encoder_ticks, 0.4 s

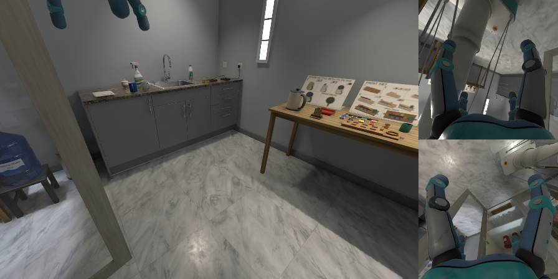R joints 96 36 -63 92 101 -102 -31, 431 -68 1327, 1 0 -100, -32 95 0, 126, tips 0 -81 118, 82 0 118, 0 82 118, -82 0 118. L joints -19 32 -48 47 -31 40 -10, 23 284 688, 24 -68 -69, 18 73 -66, 126, tips 0 73 123, 73 0 123, 0 -73 123, -73 0 123. Torso joints 670. Base. Head -35 28. Camera 150 -53 1293, 72 -51 -47, -57 -82 0
3140,2457,1335,3091,3198,887,1691,126,0,-81,118,82,0,118,0,82,118,-82,0,118,1833,2410,1499,2577,1696,2502,1940,126,0,73,123,73,0,123,0,-73,123,-73,0,123,670,0,0,2048,1649,2367

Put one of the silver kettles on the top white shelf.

3141,2455,1334,3089,3198,887,1691,126,0,-81,118,82,0,117,0,82,118,-82,0,117,1832,2410,1500,2576,1696,2503,1939,126,0,73,123,73,0,123,0,-73,123,-73,0,123,670,-8,3,1985,1650,2367
